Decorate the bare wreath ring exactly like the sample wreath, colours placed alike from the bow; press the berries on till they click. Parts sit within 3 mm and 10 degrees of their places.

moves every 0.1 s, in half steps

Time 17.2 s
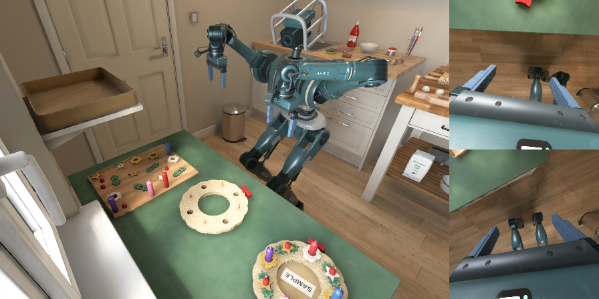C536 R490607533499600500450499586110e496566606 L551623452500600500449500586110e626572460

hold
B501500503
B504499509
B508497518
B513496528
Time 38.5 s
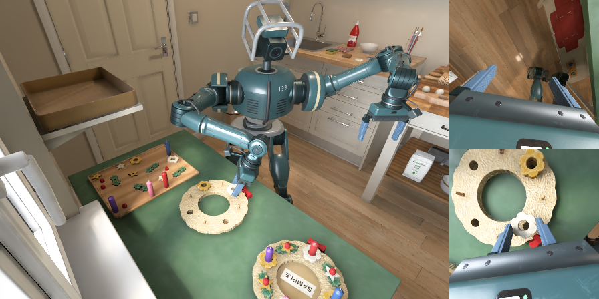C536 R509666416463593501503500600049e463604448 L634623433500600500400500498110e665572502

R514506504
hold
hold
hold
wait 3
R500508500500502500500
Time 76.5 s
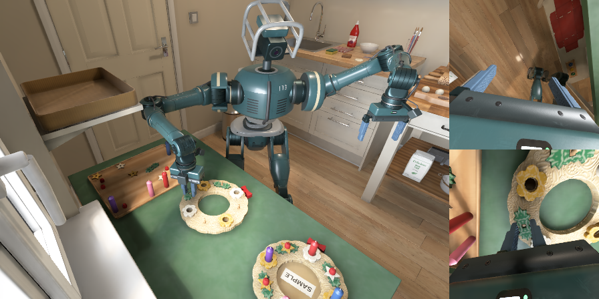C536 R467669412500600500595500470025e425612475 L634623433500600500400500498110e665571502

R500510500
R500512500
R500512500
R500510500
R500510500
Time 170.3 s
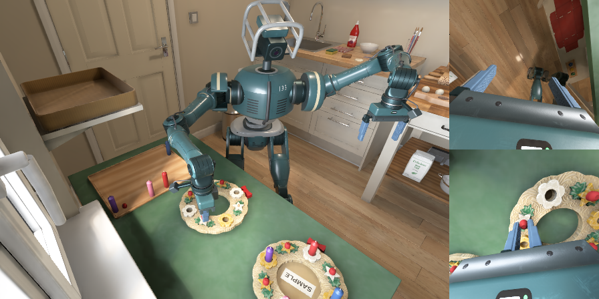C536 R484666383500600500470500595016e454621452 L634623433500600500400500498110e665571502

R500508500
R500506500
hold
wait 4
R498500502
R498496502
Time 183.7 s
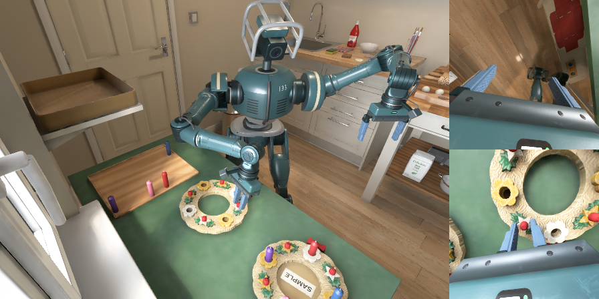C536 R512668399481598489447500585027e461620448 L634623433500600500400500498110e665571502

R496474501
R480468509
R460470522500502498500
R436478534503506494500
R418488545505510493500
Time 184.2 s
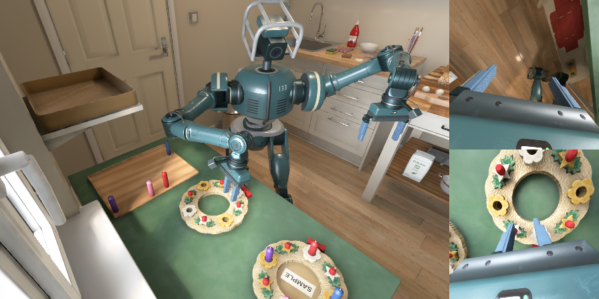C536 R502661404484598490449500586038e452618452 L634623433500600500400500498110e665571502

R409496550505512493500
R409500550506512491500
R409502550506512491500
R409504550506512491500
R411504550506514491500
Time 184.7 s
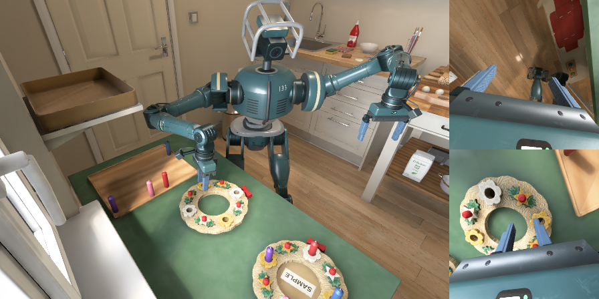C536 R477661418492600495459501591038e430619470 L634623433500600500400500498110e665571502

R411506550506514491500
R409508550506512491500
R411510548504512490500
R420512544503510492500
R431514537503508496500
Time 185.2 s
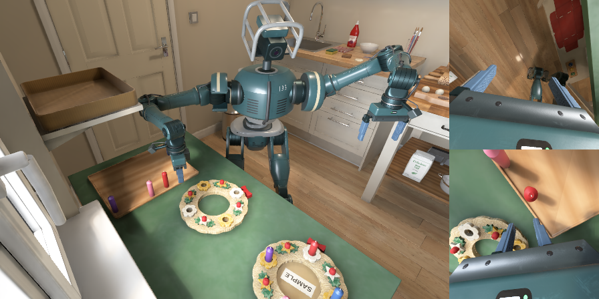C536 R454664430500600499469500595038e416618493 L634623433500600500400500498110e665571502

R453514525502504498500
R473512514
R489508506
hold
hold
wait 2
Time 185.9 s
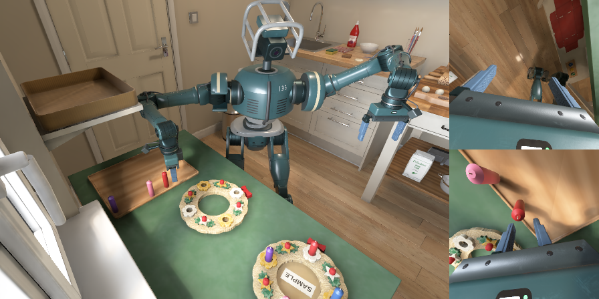C536 R449666433500600500470500595038e414617499 L634623433500600500400500498110e665571502

R490508496
R479514493
R469512491
R467506491
R471502491
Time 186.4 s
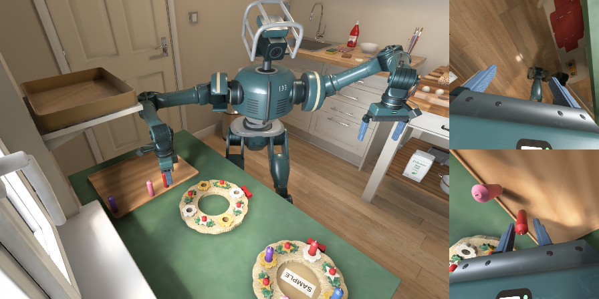C536 R443668431500600500470500595038e414618500 L634623433500600500400500498110e665571502

R481500493
R490500496
hold
hold
hold
R500498500500500500475
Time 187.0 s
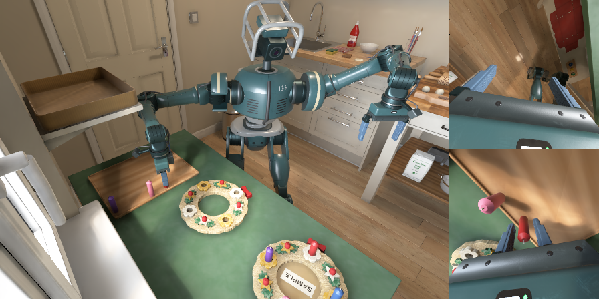C536 R441669430500600500470500595038e414618500 L634623433500600500400500498110e665571502

hold
R500500500
hold
hold
hold
R500500500500500500492
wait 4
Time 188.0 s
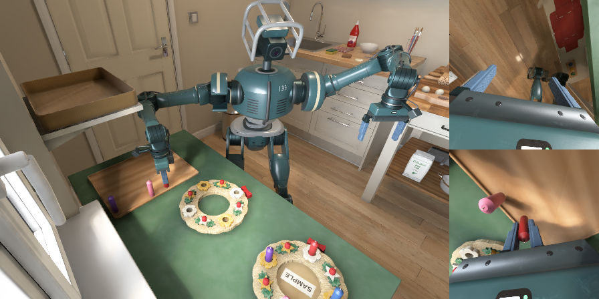C536 R441668430500600500470500595019e414617501 L634623433500600500400500498110e665571502

R500488500
R506476499
R527468494
R553470488
R576474484
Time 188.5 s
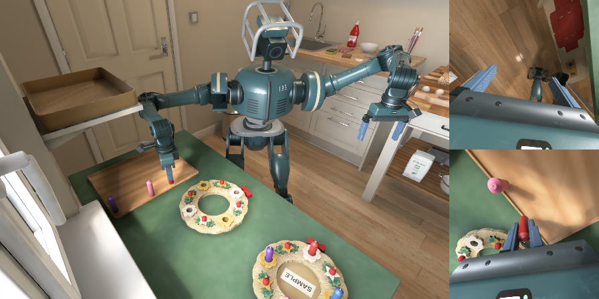C536 R448662429500600500470500595019e415617497 L634623433500600500400500498110e665571502

R592482482e522498441
R599486479
R599490479
R599492479
R599494479
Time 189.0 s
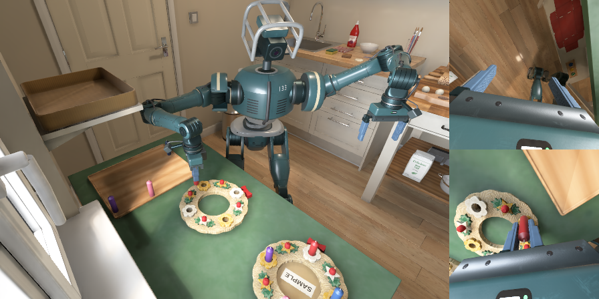C536 R475658423500600500470500595019e423618479 L634623433500600500400500498110e664571502

R601496480
R601498480
R598498481
R596500481
R588504482
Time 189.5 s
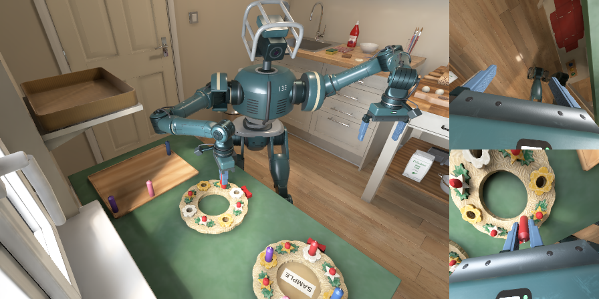C536 R501658418499600500470500595019e439619461 L634623433500600500400500498110e664571502

R573506486
R548508492
R527510494
hold
hold
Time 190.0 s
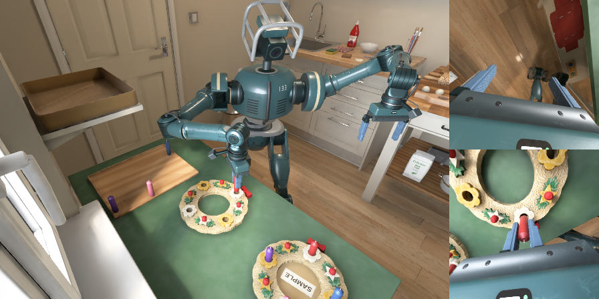C536 R510660416500600500470500595019e448620455 L634623433500600500400500498110e665571502

R500500500
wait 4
R500502500
R502504500
R502508500
R500510500
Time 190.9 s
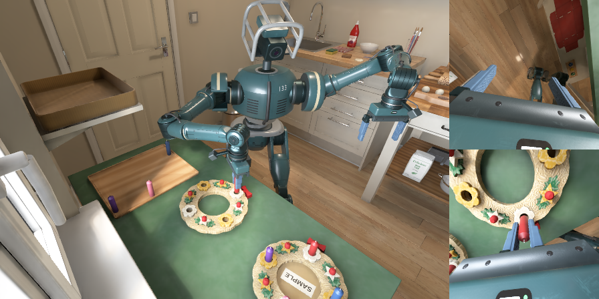C536 R511661416500600500470500595019e448621455 L634623433500600500400500498110e665571502

R500512500
R500512500
R498512500
R498510500
R498510500
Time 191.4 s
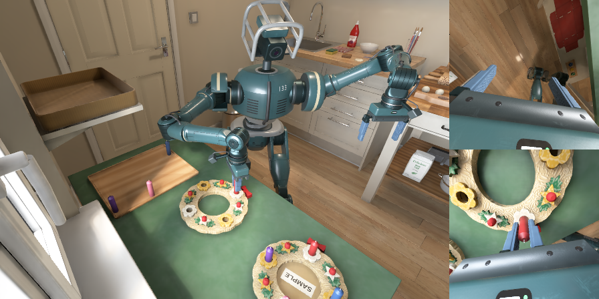C536 R511664416500600500470500595019e447622455 L634623433500600500400500498110e665571502

R500510500
R500512500
R500512502
R500512500
R500512500
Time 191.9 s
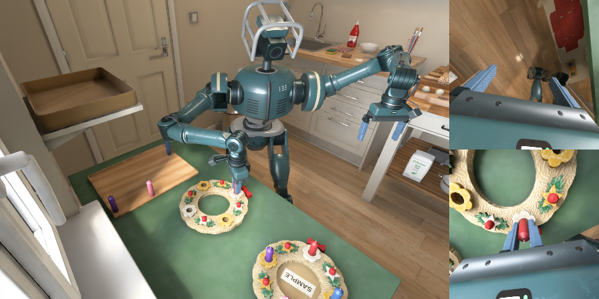C536 R510667416500600500470500595019e447623456 L634623433500600500400500498110e665571502

R500508500
hold
hold
R500500500500500500510
hold
hold
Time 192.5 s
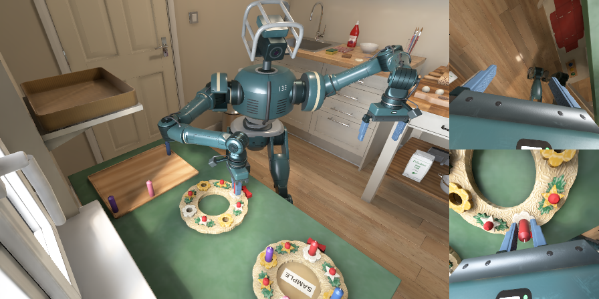C536 R510668416500600500470500595029e447624456 L634623433500600500400500498110e665571502

hold
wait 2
R486492496500500500509
R473484492
R465470488
R463462488
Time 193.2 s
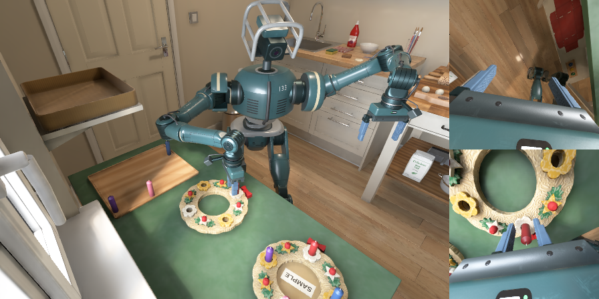C536 R506665415500600500470500595038e445622457 L634623433500600500400500498110e665571502

R453466490500498500500
R439476490499496504500
R417482489497492508500
R399484486494486511500
R389488484493482515500
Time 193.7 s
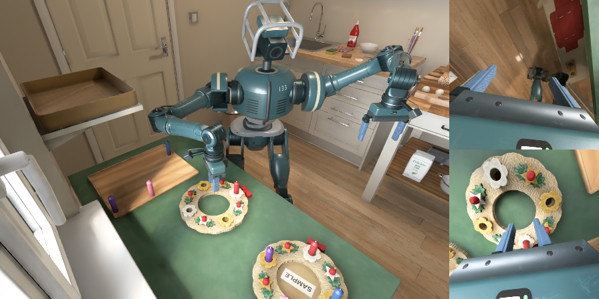C536 R487658412495600497464501593038e436618464 L634623433500600500400500498110e665571502

R387490482493482517500
R387492482493482519500
R387492482491482517500e465486541
R387492482491480517500e467486541
R389490482491480517500e469490544
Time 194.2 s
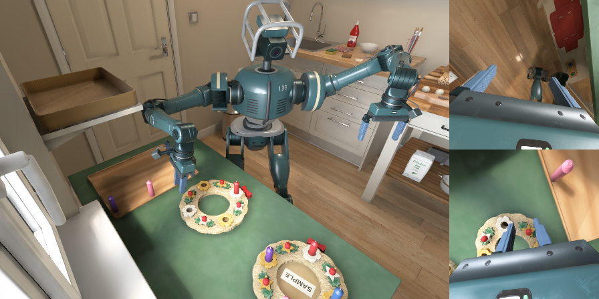C536 R457655407481598488448500586038e426615475 L634623433500600500400500498110e665571502

R389492482489480516500
R391490482490482515500
R389492482490482515500
R390494480488482514500
R389494482488480514500
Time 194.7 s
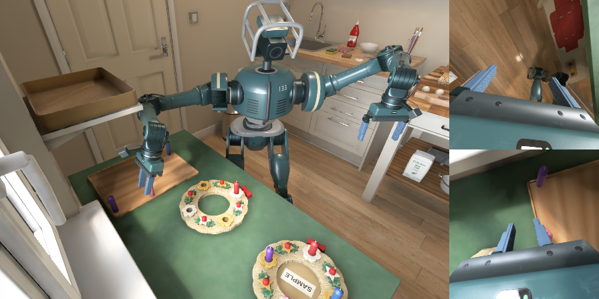C536 R427653402472592475434500575038e419615486 L634623433500600500400500498110e665571502

R393496483488482514500
R403498484490486511500
R417504487495492507500
R443508491497496504500
R468510495
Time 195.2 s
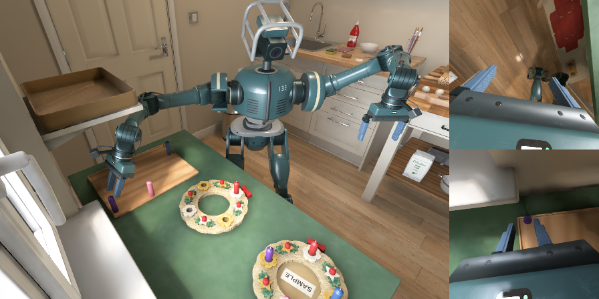C536 R403654398468588465426500568038e416615492 L634623433500600500400500498110e665571502

R486506498
hold
R500500500
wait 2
R496506497
R492516497
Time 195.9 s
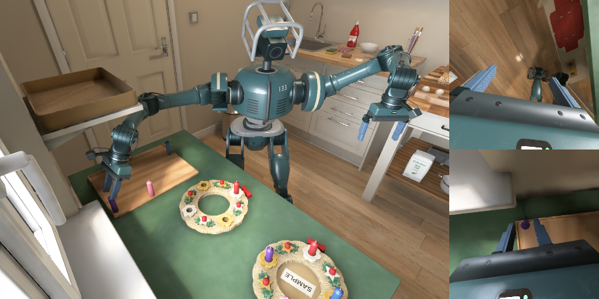C536 R401655397468588465426500568038e416616492 L634623433500600500400500498110e665571502

R494532497
R498544500
R500546500
R500544502
R500534500
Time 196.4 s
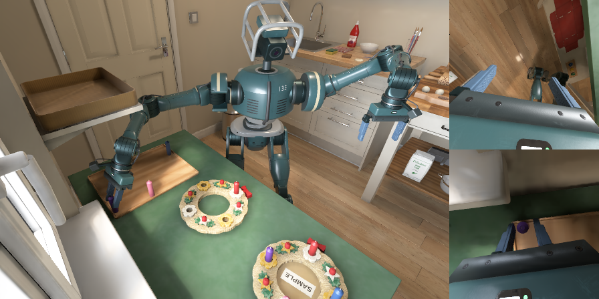C536 R400667397468588465426500568038e416618492 L634623433500600500400500498110e665571502

R500522500
R500510500
hold
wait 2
R500500500500500500475
hold
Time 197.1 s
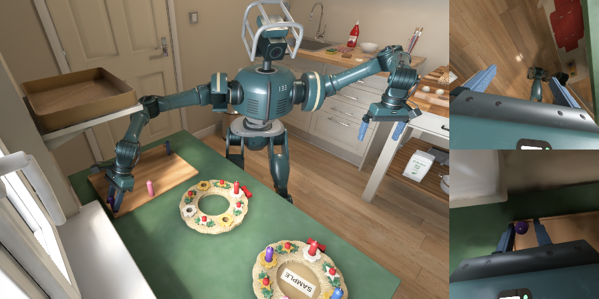C536 R400669397468588465426500568037e417619492 L634623433500600500400500498110e665571502

hold
hold
hold
hold
R500500500500500500492
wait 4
R502486500
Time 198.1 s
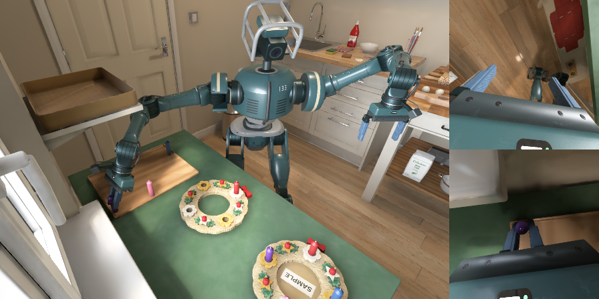C536 R400668397468588465426500568019e416619492 L634623433500600500400500498110e665571502

R506472501
R528464502
R554466507
R579472511
R595482513e500492498
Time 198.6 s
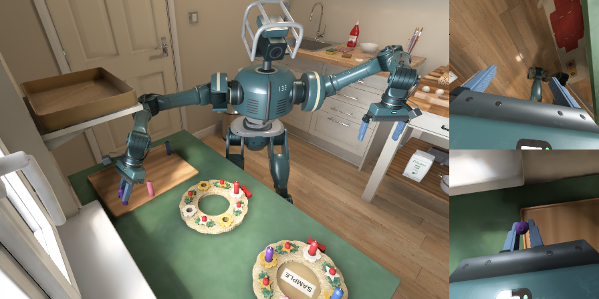C536 R414660399467588465426500568019e416617492 L634623433500600500400500498110e665571502

R603490517e504494490
R602496519e504496488
R604498523
R603496527
R598494532500500498500
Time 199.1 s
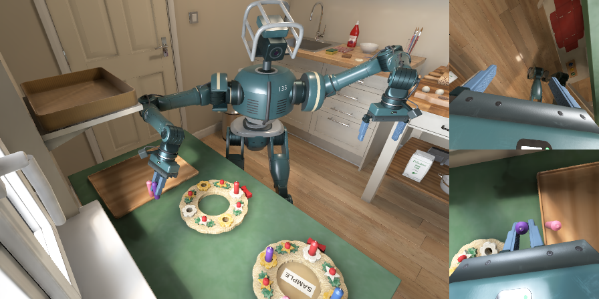C536 R441658405467588465427500568019e418616488 L634623433500600500400500498110e664571502

R597496538
R594496544
R594496548
R591496551
R587498553
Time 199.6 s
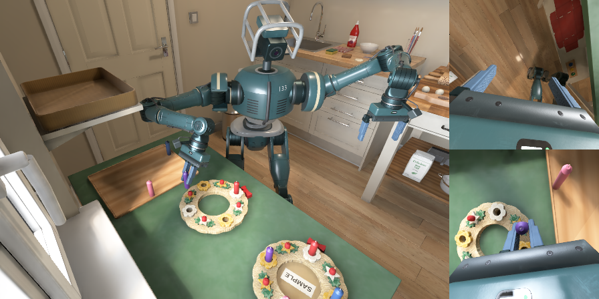C536 R466657418467588464426500568019e422617481 L634623433500600500400500498110e664571502

R577504547
R565508539
R544512527
R526514516e508502487
R511510506e503494494
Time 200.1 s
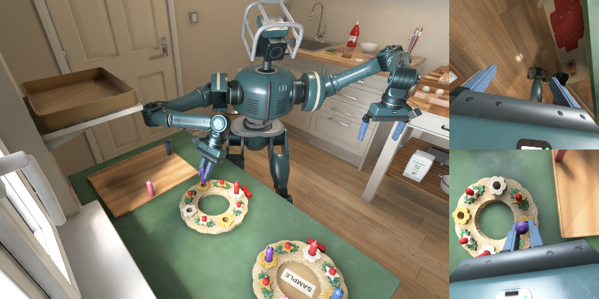C536 R479660426467588465426500568019e427618474 L634623433500600500400500498110e664571502

Re500494498
hold
hold
hold
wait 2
R498502500
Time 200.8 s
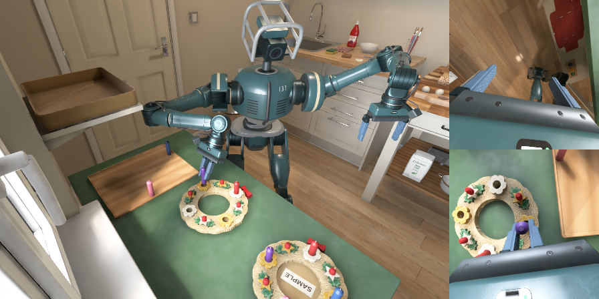C536 R479660426467588465426500568019e427618473 L634623433500600500400500498110e664572502

R496504499
R496508499
R498510500
R500512500
R502512500
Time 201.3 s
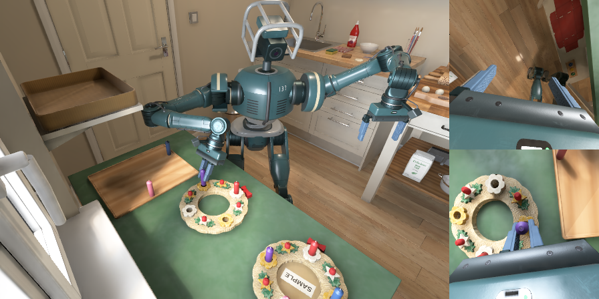C536 R478662426467588465427500568019e426618474 L634623433500600500400500498110e664572502

R502512500
R500512500
R500512500
R500510500
R500510500
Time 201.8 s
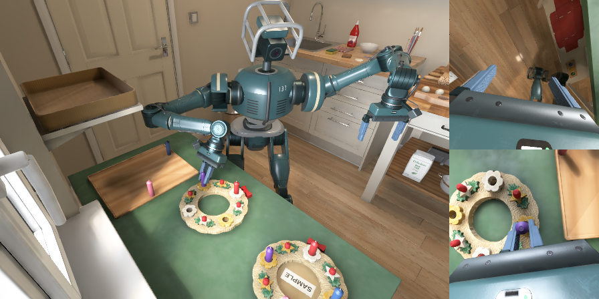C536 R478665426467588465426500568019e427620474 L634623433500600500400500498110e664572502

R500512500
R500514500
R502512500
R502508500
hold
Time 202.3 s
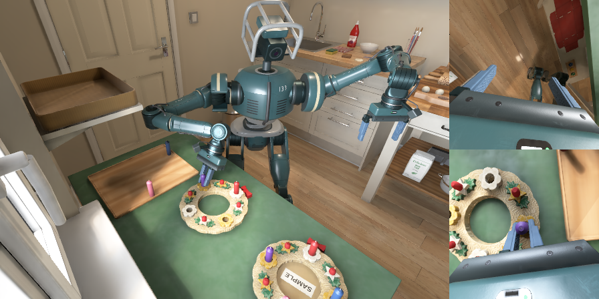C536 R478668426467587465427500568019e427621474 L634623433500600500400500498110e664572502

hold
hold
R500500502500500498510
hold
hold
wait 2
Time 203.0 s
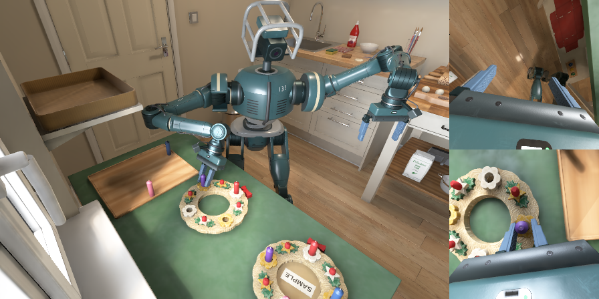C536 R478668426468588465427500568029e426621474 L634623433500600500400500498110e664572502

hold
hold
R492492489500500500509
R483484479
R476472474
R472464475
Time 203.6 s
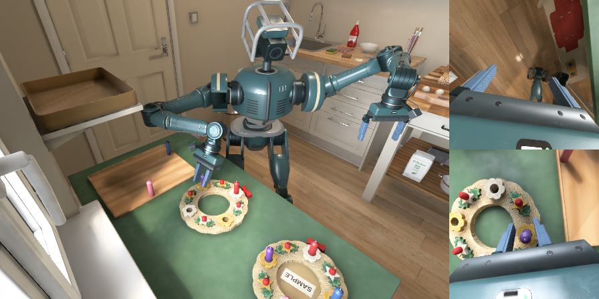C536 R474664421468588465426500568038e425619475 L634623433500600500400500498110e664572502

R462468482502504498500
R455480493505510497500
R444492497507518493500
R438498498510526487500
R438502498512530486500
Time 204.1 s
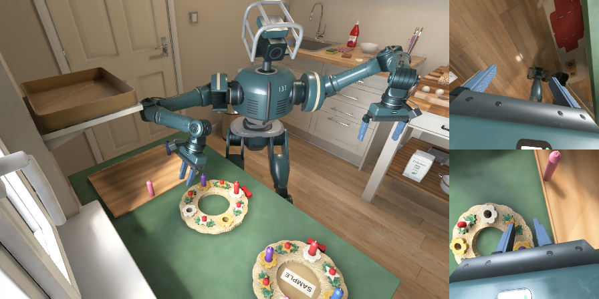C536 R460660420470592476438501578038e421617482 L634623433500600500400500498110e664572502

R439504498512530486500
R439504498510530485500
R439504498508530485500
R438506498507530483500
R440506496507530483500
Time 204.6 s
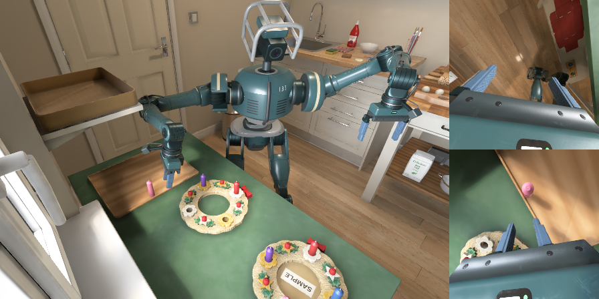C536 R444662419480598491462500593038e418617488 L634623433500600500400500498110e664572502

R440504496507530483500
R442506495507528483500
R440508496505530483500
R442508497503528484500
R442510495500526486500
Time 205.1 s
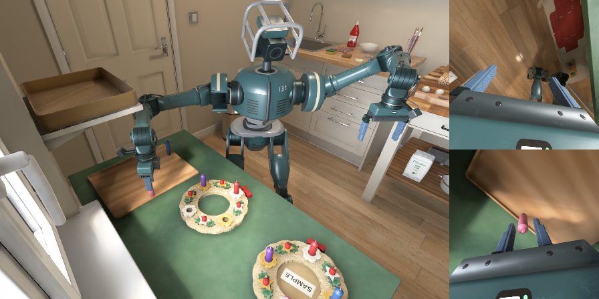C536 R428663418495600499488500599038e417617491 L634623433500600500400500498110e664572502

R444514493500520488500
R458516495501512492500
R474514498
R490508498
hold
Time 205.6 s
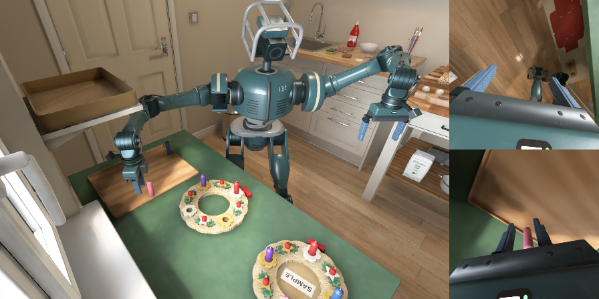C536 R420666417500600500496500600038e417618492 L634623433500600500400500498110e664572502

R500500500
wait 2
R510506500
R522512502
R534512501
R538506502e500494500
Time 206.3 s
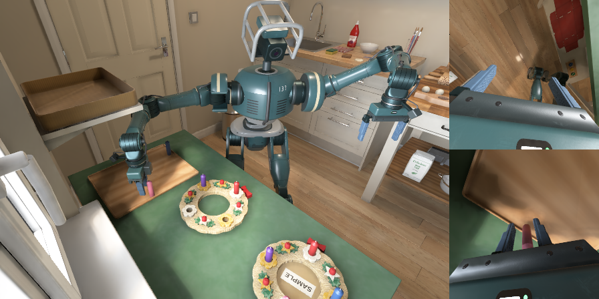C536 R424668417500600500496500600038e417619492 L634623433500600500400500498110e664572502

R532502501
R522500502
R512500500
hold
hold
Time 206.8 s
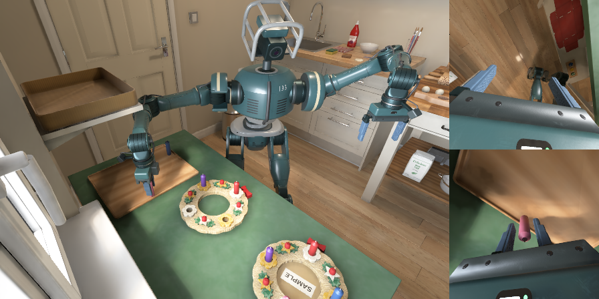C536 R430668417500600500496500600038e417618491 L634623433500600500400500498110e665571502

R500500500
R500500500500500500475
hold
hold
hold
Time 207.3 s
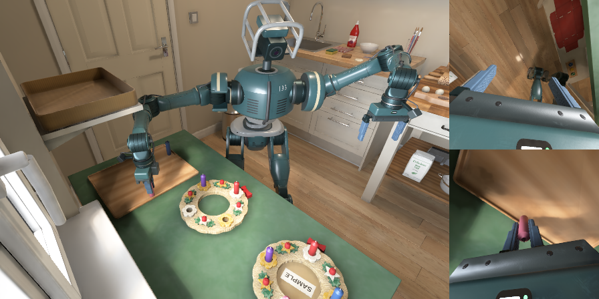C536 R430668417500600500496500600019e417618491 L634623433500600500400500498110e665571502

hold
hold
R500500500500500500492
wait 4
R502486500
R509470495
R531460481
R558464465
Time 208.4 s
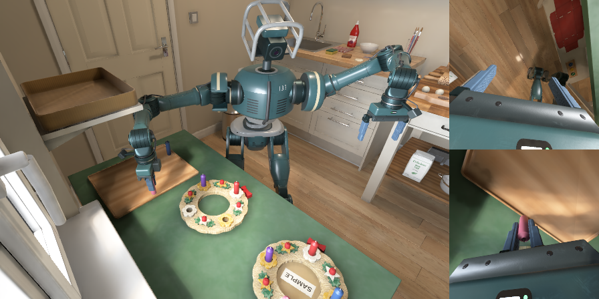C536 R434662414500600500496500600019e418617489 L634623433500600500400500498110e665571502

R581472452
R592480446
R596488445
R594494444498500500500
R588500447
